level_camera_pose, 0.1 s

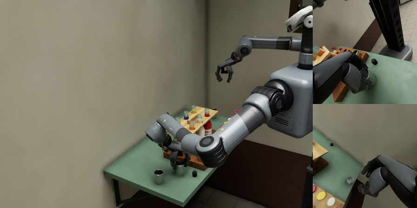R 349 696 1827, 0 100 0, -83 0 56, 32, tips 17 23 123, 26 71 125, 6 71 124, -13 40 66. L 58 905 1311, 0 100 0, -91 0 -42, 35, tips 17 -22 123, 26 -73 124, 6 -73 124, -13 -40 64. Base. Camera 960, -2 41 91, 100 5 0
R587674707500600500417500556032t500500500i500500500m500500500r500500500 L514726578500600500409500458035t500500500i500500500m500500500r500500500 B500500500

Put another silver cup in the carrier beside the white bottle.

Rr500500499 L514723578500600500409500458020t501489498i500506499m500507498r500500498
